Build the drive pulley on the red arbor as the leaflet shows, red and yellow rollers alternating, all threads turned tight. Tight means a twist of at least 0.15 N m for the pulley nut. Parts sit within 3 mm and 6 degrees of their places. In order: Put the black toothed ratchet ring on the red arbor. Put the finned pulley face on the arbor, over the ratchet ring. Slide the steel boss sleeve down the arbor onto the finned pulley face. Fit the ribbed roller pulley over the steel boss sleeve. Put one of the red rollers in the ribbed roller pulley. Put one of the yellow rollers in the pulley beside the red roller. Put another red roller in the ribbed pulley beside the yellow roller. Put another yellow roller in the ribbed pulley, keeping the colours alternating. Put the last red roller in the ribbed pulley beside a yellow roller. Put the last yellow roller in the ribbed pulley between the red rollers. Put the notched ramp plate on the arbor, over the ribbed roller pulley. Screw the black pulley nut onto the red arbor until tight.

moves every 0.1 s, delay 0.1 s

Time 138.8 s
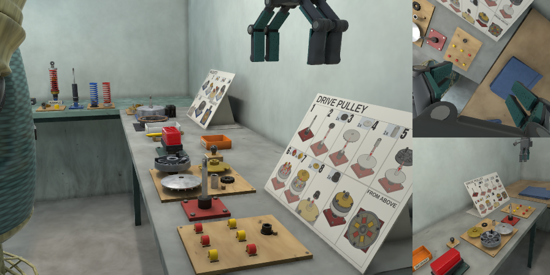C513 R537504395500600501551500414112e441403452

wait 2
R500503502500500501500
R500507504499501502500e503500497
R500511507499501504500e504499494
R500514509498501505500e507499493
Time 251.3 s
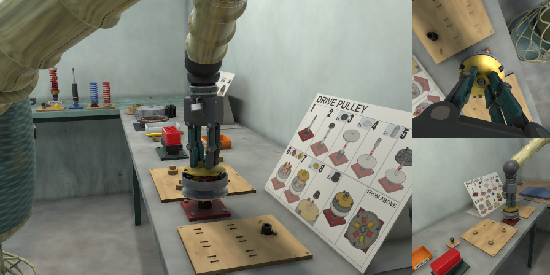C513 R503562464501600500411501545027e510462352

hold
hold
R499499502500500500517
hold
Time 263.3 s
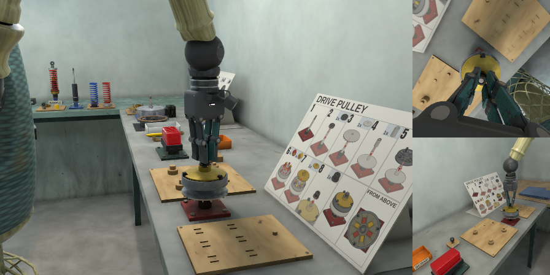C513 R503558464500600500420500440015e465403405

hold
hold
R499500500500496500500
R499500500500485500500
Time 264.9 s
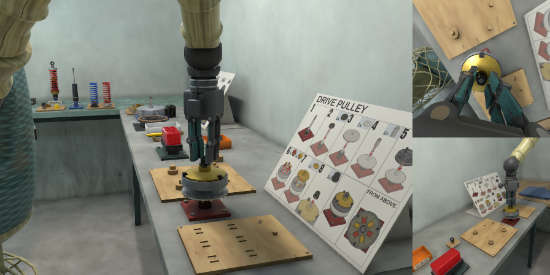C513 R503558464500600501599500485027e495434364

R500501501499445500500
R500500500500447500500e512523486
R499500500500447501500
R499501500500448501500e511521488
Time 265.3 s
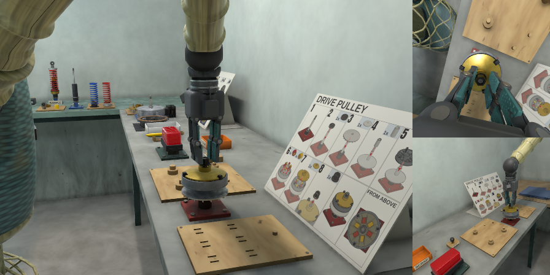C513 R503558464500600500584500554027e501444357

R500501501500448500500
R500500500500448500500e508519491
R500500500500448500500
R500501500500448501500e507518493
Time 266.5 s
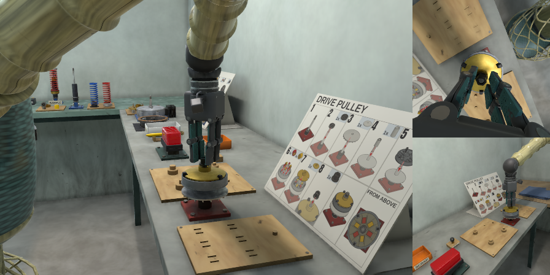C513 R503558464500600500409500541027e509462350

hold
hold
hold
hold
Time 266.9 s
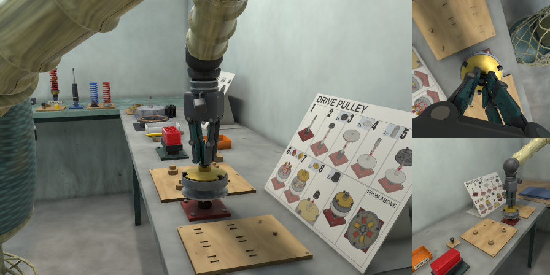C513 R503558464500600500408500539015e509462350

hold
R500499501500513500500e501500501
R500499501500526500500
R500499501500538500500
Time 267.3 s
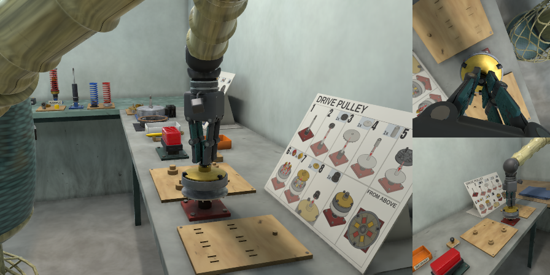C513 R503558464500600500417500555015e509461350

R500499501500548499500e495488504
R500499501500552499500
R500499501501552499500
R500499501501552499500e494485506
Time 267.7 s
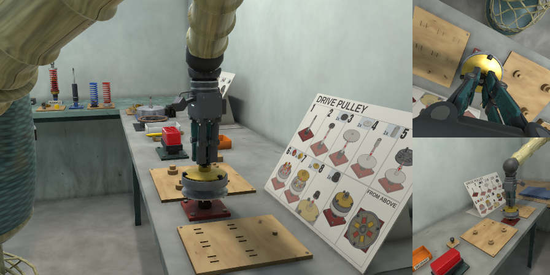C513 R503558464500600500476500597015e506455352

R500499501500553499500
R500499501500553499500e493484508
R500499501500553499500
R500499501500552499500
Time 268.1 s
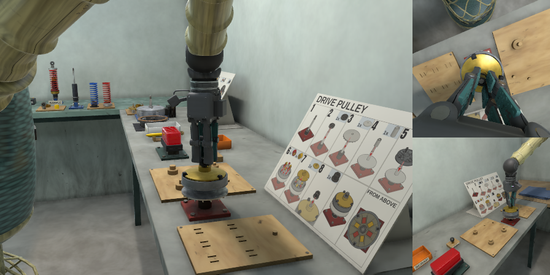C513 R503558464500600500561500579015e503449355

R500499501500552499500e491480510
R500499501501553499500
R500499501501554499500e489478512
R500499501500555499500
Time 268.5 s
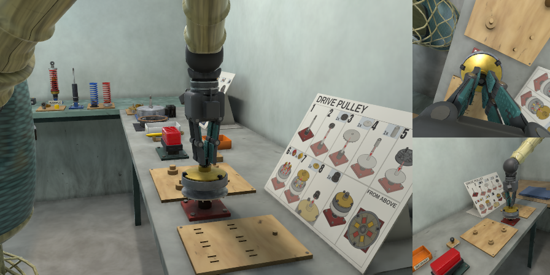C513 R503558464500600501598500521015e499440360

R500499501500554499500e485474517
R500499501500554499500
R500498501500556499500e482472522
R500498501500557499500
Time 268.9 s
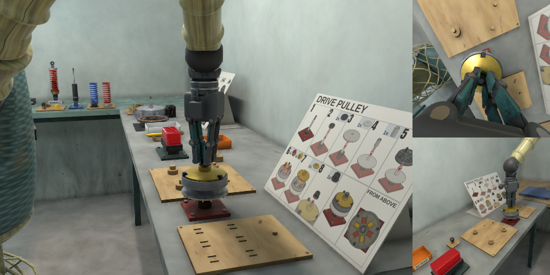C513 R503559464500600500581500441015e492428369

R500498501500557499500e477469529
R500498501500558499500
R500498501500557499500e472469536
R500498501500558499500
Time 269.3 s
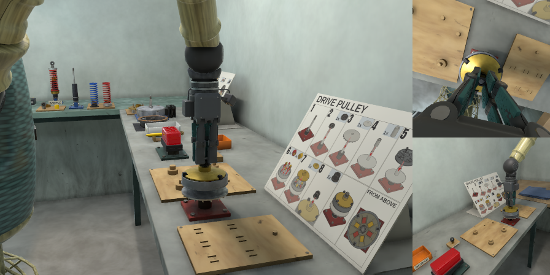C513 R503559464500600501497500400015e481415382

R500498501500558499500e470472541
R500497501500557499500
R500497501500548499500
R500497501500535499500e479487528
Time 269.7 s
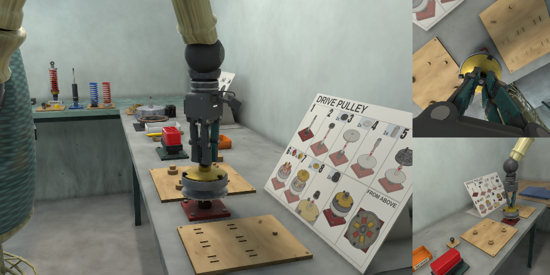C513 R503559464500600501433500426015e469405399

R500497501500520499500
R500497501500507499500
hold
hold
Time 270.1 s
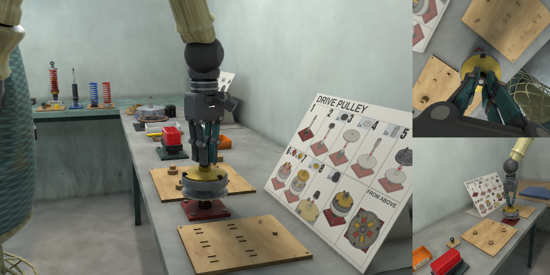C513 R503559464500600500420500440015e466404404

R500497501500499500512
hold
hold
hold
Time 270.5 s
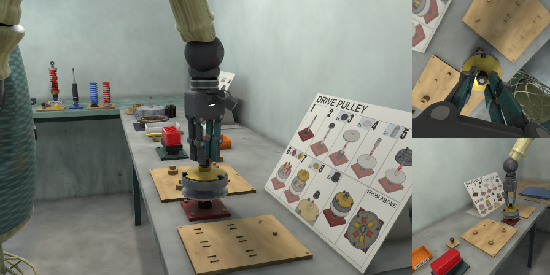C513 R503558464500600501420501440027e466403403

R500501500500495500500
R500501500500484500500e509505487
R499500499500471500500
R500500499499456500500e524516465
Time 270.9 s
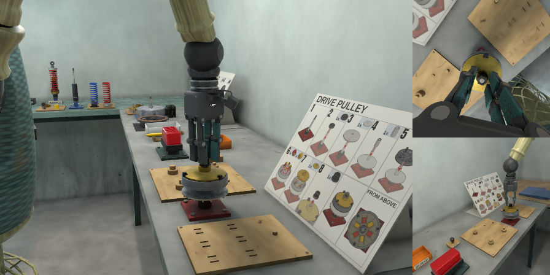C513 R503558464500600501437501423027e469405398

R500501500499446501500
R501501500500443501500e530527457
R500501500500443500500e528529459
R499500500500443500500
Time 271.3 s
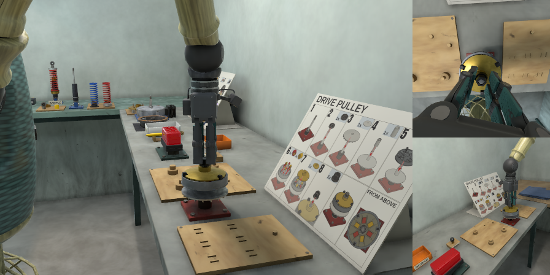C513 R503558464500600500516500401027e482417380

R500500500499443501500e525530467
R500500501499442501500e525532470
R500501501500444500500
R500500500500445500500e518528477
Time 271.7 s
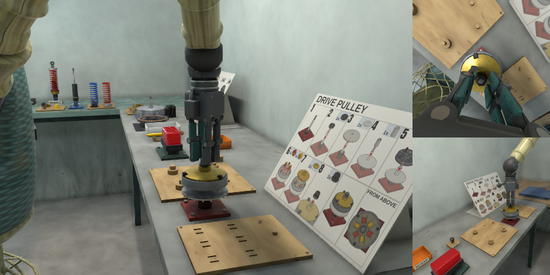C513 R503558464500600500585500448027e493429368

R499500500500445501500
R500501500500445501500e515527482
R500501500500445500500e514525485
R500500500499447500500e512523487
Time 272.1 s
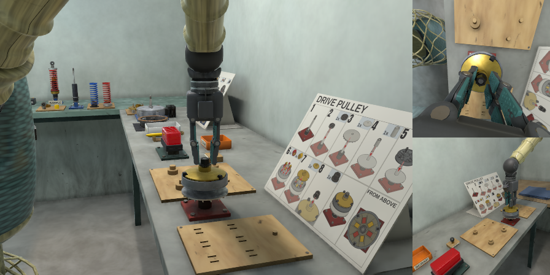C513 R503558464500600501596500528027e500441359

R499500501499447500500
R499500501500448501500e510520490
R500500500500448501500
R501501499500448500500e508519491
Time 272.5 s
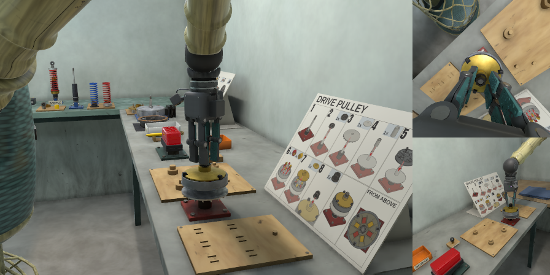C513 R503558464500600500547500588027e504450355

R499501500500448500500
R499499501500448501500e507517493
R500499501499447501500
R500501500500448500500e505514495
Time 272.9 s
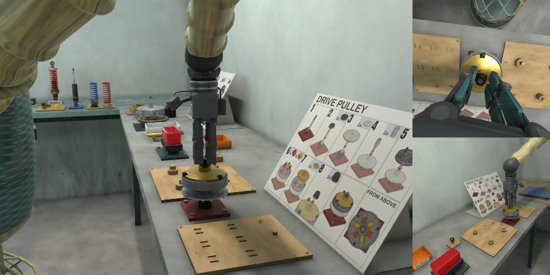C513 R503558464500600500470500595027e507457352

R499501500500448500500e505516494
R500500500500450500500
R501500500500458501500
R500500500499470501500e504508498
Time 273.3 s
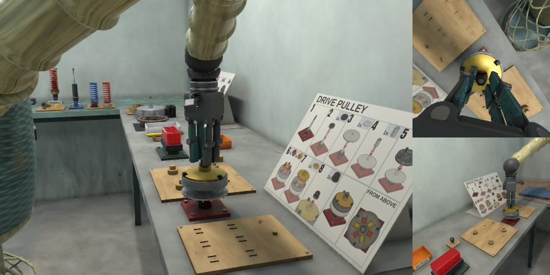C513 R503558464500600501414500552027e509462350

R499500500500484500500
R499500501500495500480
hold
hold
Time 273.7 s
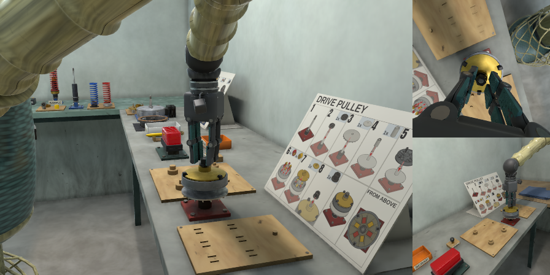C513 R503558464500600500408500538016e509463350

hold
hold
hold
R500500501501513500500
R500500501501526500500
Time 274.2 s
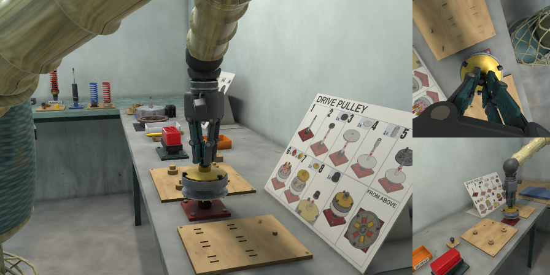C513 R503558464500600500409500541015e509463350

R500500501500538499500e497491503
R500500501500548499500
R500500501500552499500
R500499501500553499500e495486505
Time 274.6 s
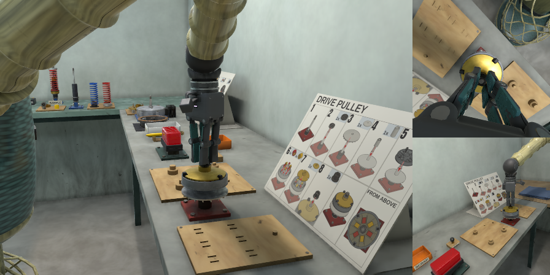C513 R503558464500600500449500586015e507458352

R500499501501553499500
R500499501501553499500
R500499501500553499500e493483508
R500499501500553499500
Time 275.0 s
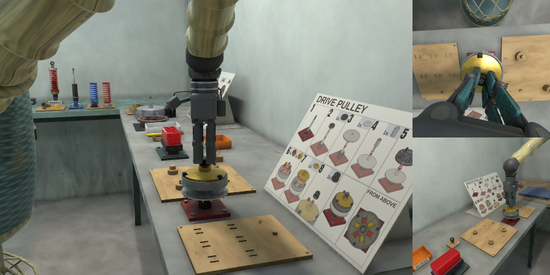C513 R503558464500600500525500597015e505451354

R500499501500553499500e492482509
R500499501500553499500
R500499501500553499500e490479511
R500499501500553499500
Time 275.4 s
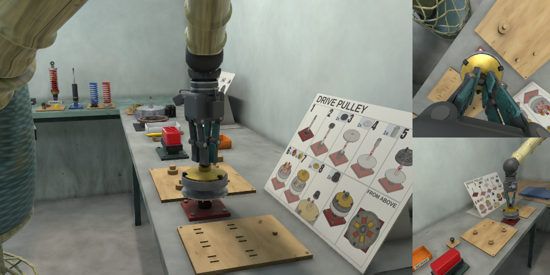C513 R503559464500600500587500549015e501443358

R500499501501554499500e487476514
R500499501500555499500
R500499501500555499500e485474518
R500499501500555499500
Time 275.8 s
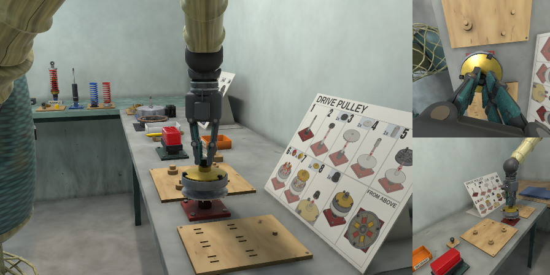C513 R503559464500600500592500460015e495433365

R500499501500557499500e481471524
R500499501500558499500
R500498501500557499500e475468531
R500498501500557499500
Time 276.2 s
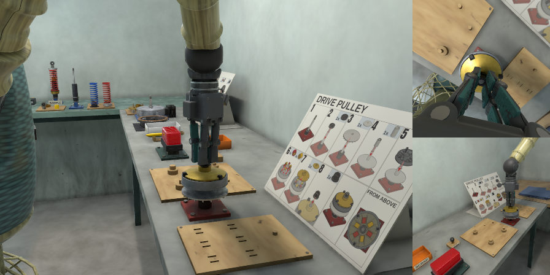C513 R503559464500600501539501408015e486420377

R500498501500557499500e472469538
R500498501500557499500
R500498501500557499500e469474542
R500497501499548499500
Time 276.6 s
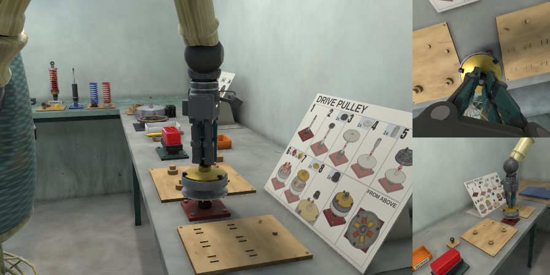C513 R503559464500600501455501411015e474408393

R500497501499535499500
R500497501500520499500
R500497501500507500500
R500497501500501500500
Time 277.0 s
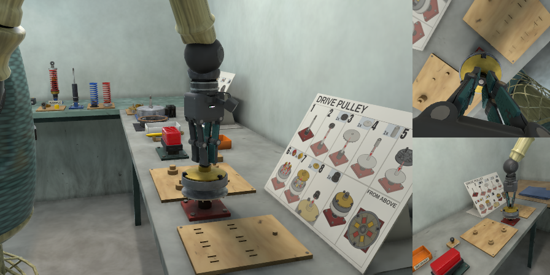C513 R503559464500600500420500440015e468404402

hold
R500497501500499500512
hold
hold
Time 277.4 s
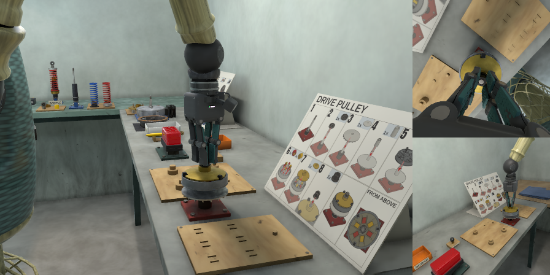C513 R503559464500600500420500440026e467404402

hold
R500501500500499500500
R499501500500490500500e507504490
R499500500500478500500
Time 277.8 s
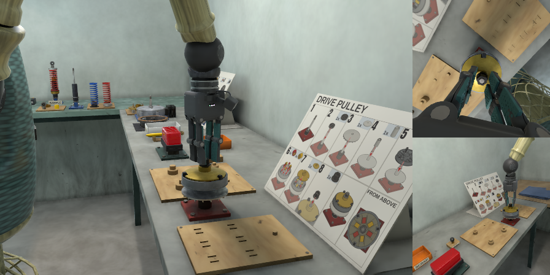C513 R503559464500600500422500438027e469405400

R500500499500463500500e520514471
R501501499500450500500
R501501500500444501500e529526459
R500501500499443501500e530530458
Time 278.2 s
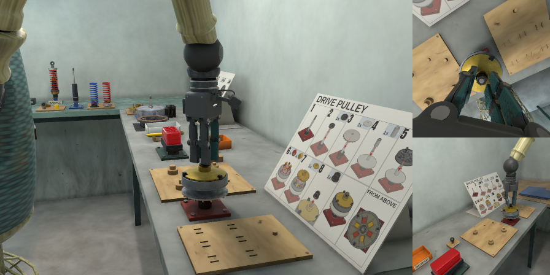C513 R503559464500600501473501404027e479413385

R500500500499443500500
R499500500500443500500e525530466
R499500501500442500500e525532467
R500501500500443501500
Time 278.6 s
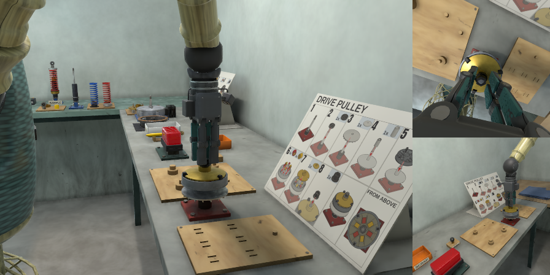C513 R503558464500600500556500417027e491426370

R501501500499444501500e519529477
R500500501499445500500
R499500501500446500500e515526482
R499500500500446501500
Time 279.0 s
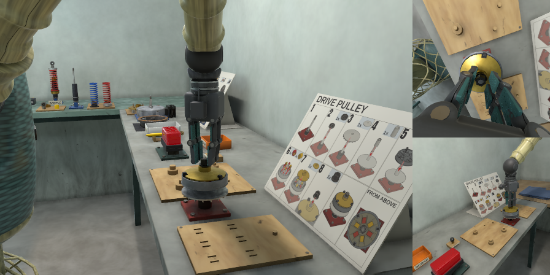C513 R503558464501600500599499488027e498438361

R500501499500446501500e512524486
R500500501500447500500e511522488
R499500501500447500500
R500500500499448501500e509519491
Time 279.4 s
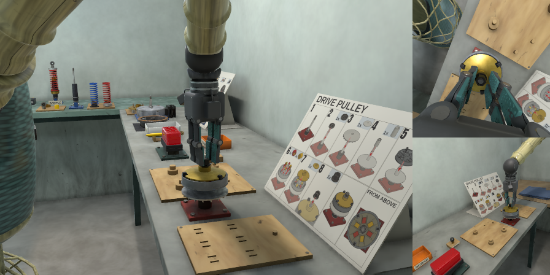C513 R503558464500600501571499571027e503447356

R500500500499448501500
R500501500500447501500e508518492
R499500500500447500500
R499500500500448500500e506516493
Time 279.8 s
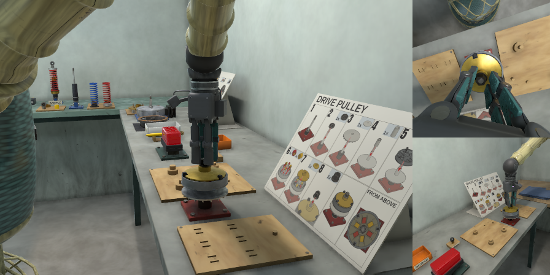C513 R503559464500600500509500600027e506455353

R500500501500448501500
R500501501500448501500e506515495
R500500500500448500500
R500500500500454500500e504512496
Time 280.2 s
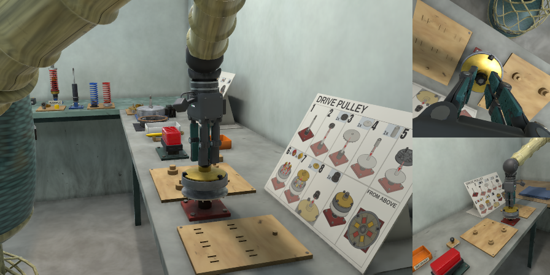C513 R503559464500600500435500576027e509461350

R500500500500464500500
R500500500500477500500
R500500500500490500480
hold
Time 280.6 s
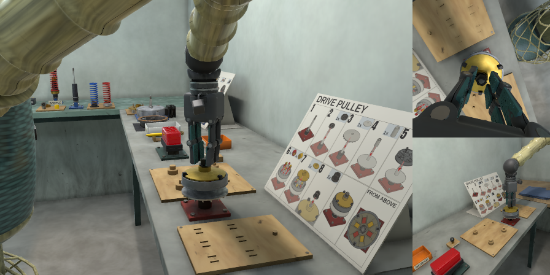C513 R503559464501600501408500539027e509464350

hold
R500500501
hold
hold
R500499501500512500500
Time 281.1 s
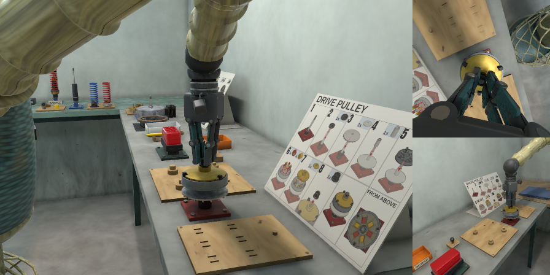C513 R503559464500600500408500539015e509464350

R500499501500526500500e499495502
R500499501500539500500
R500499501500548500500e496489504
R500499501500552499500
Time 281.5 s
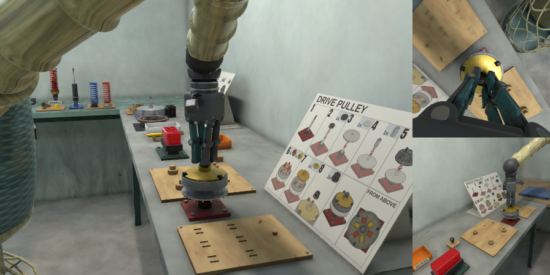C513 R503559464500600500433500574015e508460351

R500499501500553499500e495487505
R500499501500553499500
R500499501500553499500
R500499501500552499500e493484507
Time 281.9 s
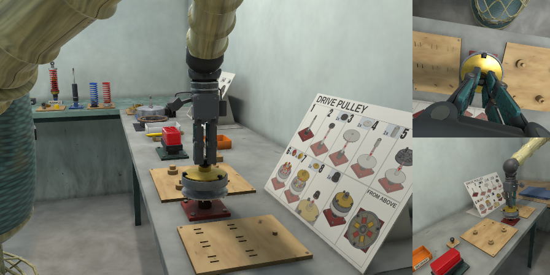C513 R503559464500600500506500600015e506454353

R500499501500553499500
R500499501500553499500e493482508
R500499501500552499500
R500499501500552499500e491480510
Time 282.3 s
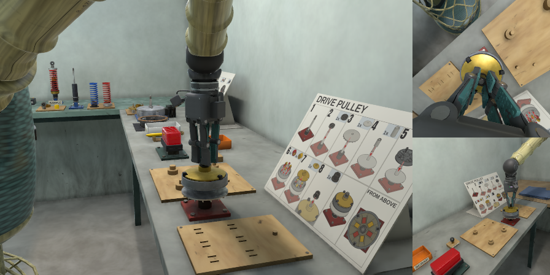C513 R503559464500600500576500566015e503446357

R500499501500553499500
R500499501500552499500e488478513
R500499501500553499500
R500499501500554499500e485474517
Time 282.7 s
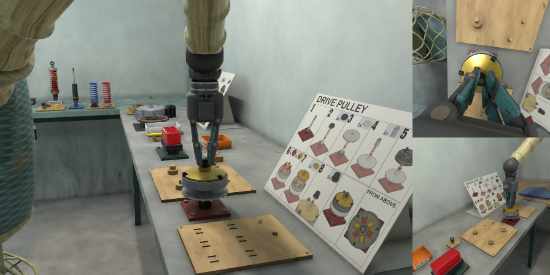C513 R503559464499600500600501492015e497437362

R500499501500555499500e484473519
R500499501500555499500e482472522
R500498501500556499500e480470526
R500498501500556499500e478469529
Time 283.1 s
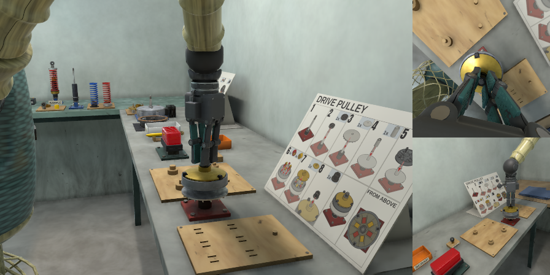C513 R503559464499600501561501421015e490426371

R500498501500557499500e475468533
R500498501500557499500e472469536
R500498501499558499500e470470540
R500498501499557499500
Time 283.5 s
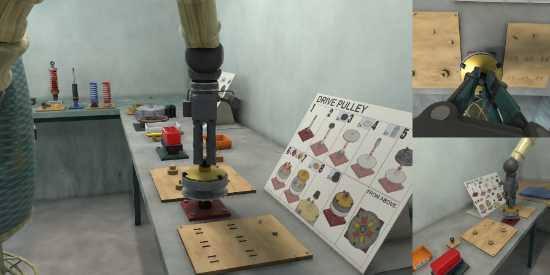C513 R503559464499600501479501402015e479413386

R500498501500550499500e472476539
R500497501500538499500
R500497501500523499500
R500497501500510499500
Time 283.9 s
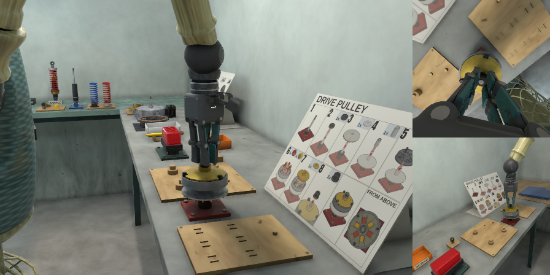C513 R503559464500600501421500438015e470406399

hold
R500497501500499500500
hold
R500497501500499500512
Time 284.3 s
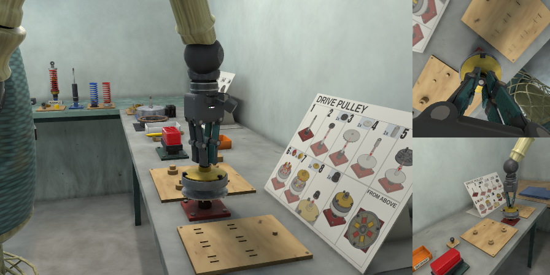C513 R503559464500600501420500440015e469405400

hold
hold
hold
hold
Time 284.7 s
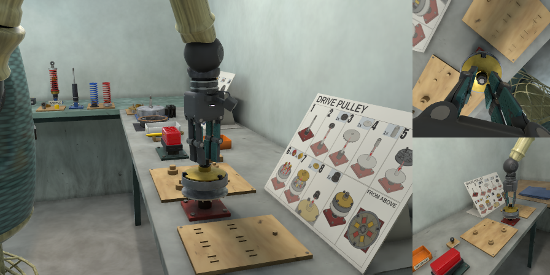C513 R503559464500600501420501440027e469405400

R500501500500492500500e506504492
R500500500500480500500
R500500499499466500500e519514473
R500501500499452500500
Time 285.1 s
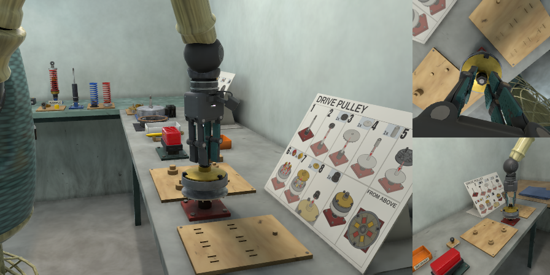C513 R503559464500600500441500419027e474408393

R500501500500445501500e529526459
R500501500500443501500e529530459
R500500500500443500500e527531462
R500500500499443500500
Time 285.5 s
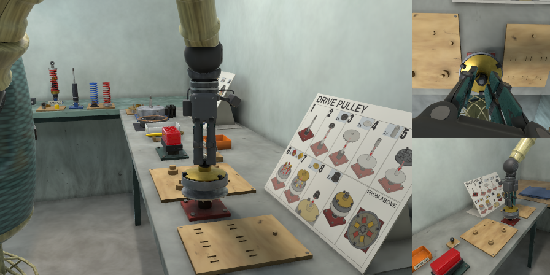C513 R503559464500600501522500402027e486421376

R500500500499444500500e522530471
R499501501500445501500
R500501500500446501500e519529477
R500500500499445500500
